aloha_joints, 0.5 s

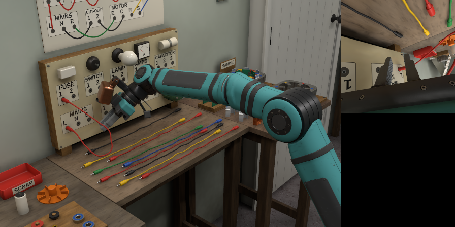R joints 24 30 69 48 63 -79, 1003 -264 97, 60 46 -65, -62 78 -2, 25. Base. Camera 294 852 723, 34 -84 -41, -93 -37 -3
[0.427, 0.519, 1.196, 0.845, 1.106, -1.380, 0.23, 0.000, 0.000, 0.000]

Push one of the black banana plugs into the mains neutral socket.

[0.436, 0.565, 1.207, 0.957, 1.163, -1.531, 0.23, 0.000, 0.000, 0.000]
